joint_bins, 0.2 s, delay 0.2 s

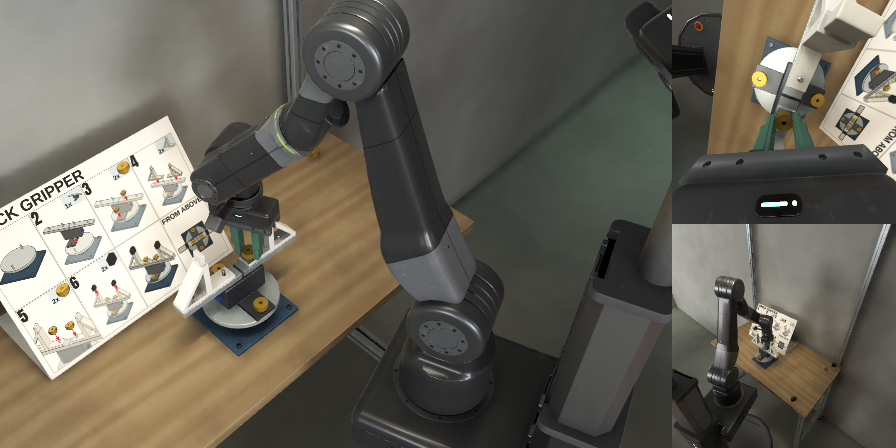R joints -2 29 105 0 46 85, 454 -53 147, 0 0 -100, 99 13 0, 23. Torso joints 498. Base. Camera -84 702 1131, 31 -63 -71, -90 -44 0

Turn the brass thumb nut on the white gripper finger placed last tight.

128 128 128 128 128 214 1 128 128 128 128
